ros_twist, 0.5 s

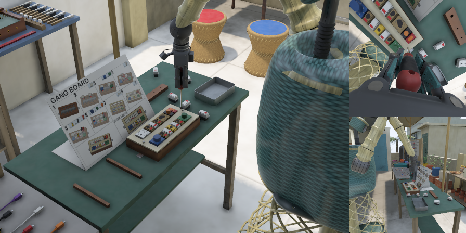R 588 -181 995, -1 0 -100, 42 -91 -1, 29. Base. Camera -111 1146 1905, 39 -71 -59, -88 -47 -2

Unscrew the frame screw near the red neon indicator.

twist: {linear: {x: -0.011, y: -0.005, z: -0.024}, angular: {x: 0.00, y: 0.00, z: 0.00}}
gripper: {position: 0.000}
cmd_vel: {linear: {x: 0.000, y: 0.000}, angular: {z: 0.000}}
